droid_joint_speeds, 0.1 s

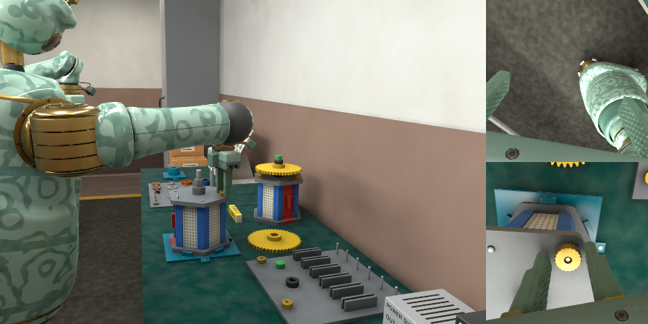R joints 103 14 -96 68 126 -103 102, 593 -80 180, 0 0 -100, -29 -96 0, 34. L joints 149 80 -117 118 156 -134 87, 382 399 322, 0 1 -100, 0 -100 -1, 110. Torso joints 269. Base. Camera -184 -834 487, 74 65 -20, 66 -75 1

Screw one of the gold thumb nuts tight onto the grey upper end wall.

[-0.20, 0.00, 0.35, -0.02, -0.14, -0.28, -1.78, 0.69, 0.00, 0.00, 0.00, 0.00, 0.00, 0.00, 0.00, 0.00, 0.000, 0.000, 0.000, 0.00]
